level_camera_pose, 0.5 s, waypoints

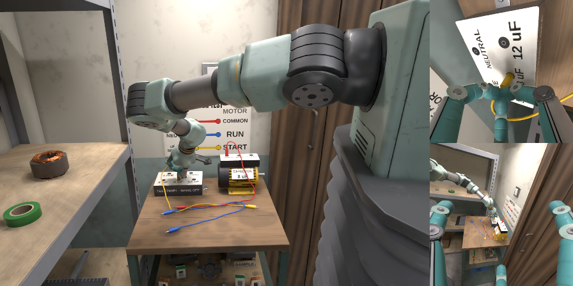R 612 39 733, -96 9 28, 29 29 91, 142, tips 0 -82 147, 71 41 147, -71 41 147. L -149 470 954, -29 83 47, 31 55 -78, 0, tips 0 3 133, 7 -5 134, -7 -4 134. Base. Camera 558, -1 35 94, 100 2 0
R653510433404509528529529591142t500500500i500500500m500500500 L463618489471583547531555422000t500500500i500500500m500500500 B500500500

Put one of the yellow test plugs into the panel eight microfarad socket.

R652510434404509528529529591142 L463617489471584546531554421000t500497497i491506495m510505495
